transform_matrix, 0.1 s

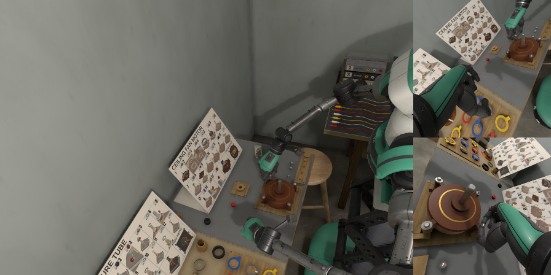R 463 -42 57, -1 -1 -100, 46 89 -1, 2, tips 18 35 106, 18 59 107, 7 43 70, -10 40 62, -21 40 56. L 401 319 188, -11 -14 -98, -82 58 1, 31, tips 16 -15 107, 16 -78 108, 6 -44 75, -10 -40 66, -22 -39 59. Base. Camera 238 836 1235, 37 -62 -70, -91 -39 -13
right matrix: -0.887 0.462 -0.012 0.463 0.462 0.887 -0.009 -0.042 0.007 -0.014 -1.000 0.057; gripper: 0.002; thumb: 0.018 0.035 0.106; index: 0.018 0.059 0.107; middle: 0.007 0.043 0.070; ring: -0.010 0.040 0.062; little: -0.021 0.040 0.056
left matrix: -0.567 -0.816 -0.110 0.401 -0.804 0.577 -0.140 0.319 0.178 0.009 -0.984 0.188; gripper: 0.031; thumb: 0.016 -0.015 0.107; index: 0.016 -0.078 0.108; middle: 0.006 -0.044 0.075; ring: -0.010 -0.040 0.066; little: -0.022 -0.039 0.059
base: 0.000 0.000 0.000

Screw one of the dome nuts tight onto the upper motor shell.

right matrix: -0.676 0.737 -0.015 0.462 0.737 0.676 -0.005 -0.042 0.007 -0.014 -1.000 0.058; gripper: 0.000; thumb: 0.019 0.044 0.101; index: 0.020 0.050 0.102; middle: 0.007 0.043 0.068; ring: -0.010 0.040 0.060; little: -0.020 0.040 0.055
left matrix: -0.567 -0.816 -0.110 0.400 -0.804 0.577 -0.140 0.319 0.177 0.009 -0.984 0.188; thumb: 0.016 -0.015 0.108; little: -0.021 -0.039 0.059
